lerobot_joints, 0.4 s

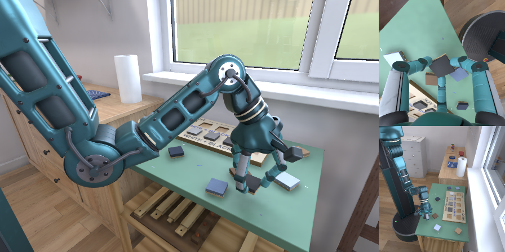R joints -5 11 114 -16 -88 -159, 479 0 813, 0 -1 -100, -93 36 0, 45, tips 0 -32 152, 24 14 151, -29 17 153. Torso joints 615. Base. Camera 275 -314 1107, 19 89 -41, 98 -22 -1
{"j1.pos": -4.6, "j2.pos": 11.1, "j3.pos": 114.1, "j4.pos": -16.4, "j5.pos": -88.0, "j6.pos": -159.5, "grip.pos": 31, "thumb_x.pos": 0.0, "thumb_y.pos": -31.6, "thumb_z.pos": 152.4, "index_x.pos": 24.4, "index_y.pos": 14.1, "index_z.pos": 151.5, "middle_x.pos": -28.8, "middle_y.pos": 16.7, "middle_z.pos": 152.5, "t1.pos": 615.3, "forward.pos": 0.0, "left.pos": 0.0, "turn_left.pos": 0.0}

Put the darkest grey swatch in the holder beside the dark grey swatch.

{"j1.pos": -14.7, "j2.pos": 20.4, "j3.pos": 101.5, "j4.pos": -21.7, "j5.pos": -87.4, "j6.pos": -151.4, "grip.pos": 21, "thumb_x.pos": 0.0, "thumb_y.pos": -25.3, "thumb_z.pos": 150.7, "index_x.pos": 21.5, "index_y.pos": 11.7, "index_z.pos": 150.6, "middle_x.pos": -21.2, "middle_y.pos": 11.9, "middle_z.pos": 150.5, "t1.pos": 615.3, "forward.pos": -0.2, "left.pos": 0.0, "turn_left.pos": 0.0}
